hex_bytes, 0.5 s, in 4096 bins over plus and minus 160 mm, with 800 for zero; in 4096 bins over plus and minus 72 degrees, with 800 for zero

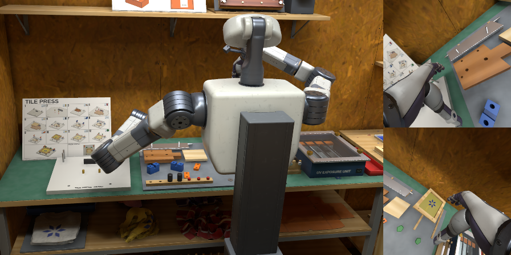R 228 463 1806, 0 100 0, -17 0 99, 96, tips 15 -12 123, 21 106 124, 4 106 125, -13 107 122, -28 104 102. L -216 782 1727, -1 100 1, 24 1 -97, 96, tips 15 26 115, 21 -119 116, 4 -120 117, -13 -120 113, -28 -117 93. Base. Camera 869, 1 36 93, 100 -4 0

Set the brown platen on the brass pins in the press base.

800800800800800800000800800800800800800800800800800800800800800800CA464A8D58057F48640008008008007FF7EC7F57F3802804800800800800800800800800800
